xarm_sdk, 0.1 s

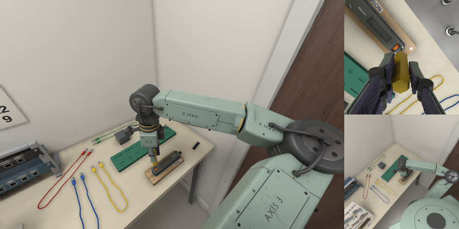R 564 -52 158, 1 0 -100, -96 29 -1, 20. Base. Camera 240 -27 567, 79 -25 -57, -30 -95 0
arm.set_servo_cartesian([563.9, -52.4, 158.2, -179.4, 0.1, -107.1])
arm.set_gripper_position(144)
base.move(0.0, 0.0, 0.0)

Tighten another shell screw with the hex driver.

arm.set_servo_cartesian([563.1, -52.0, 154.3, -179.9, 0.0, -134.9])
arm.set_gripper_position(0)
